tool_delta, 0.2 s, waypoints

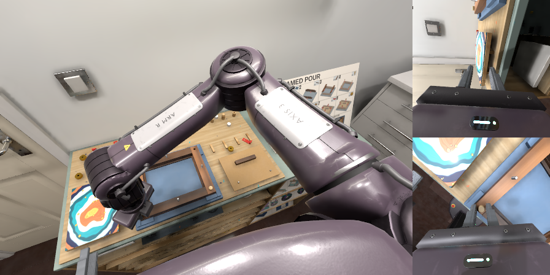R -199 561 153, -12 99 5, 34 -1 94, 20. L -325 582 42, -35 16 92, 5 99 -15, 36. Base. Camera 633, 0 78 62, 100 0 0

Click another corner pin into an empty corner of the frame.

R501501487500498500500 L500500500 B500500500
